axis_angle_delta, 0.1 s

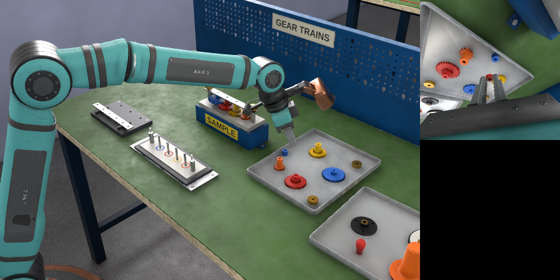R 627 -578 71, 16 -33 -93, 90 43 0, 16. Camera -459 -861 834, 74 37 -56, 42 -91 -5

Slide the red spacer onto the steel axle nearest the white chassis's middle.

position: -1.8 4.7 3.6; rotation: 0.01 0.01 1.00 6.0; gripper: 0.0
